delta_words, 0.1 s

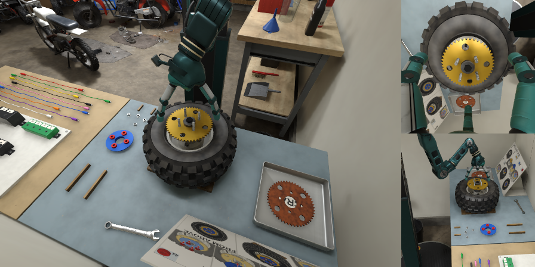R -31 364 405, 0 100 -1, 84 1 55, 148, tips 0 -90 150, 77 45 149, -77 45 149. Base. Camera 615, 1 77 64, 100 -1 0

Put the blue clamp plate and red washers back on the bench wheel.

R up 5 tipaway 0t500499500i500500500m500501500 B500500500
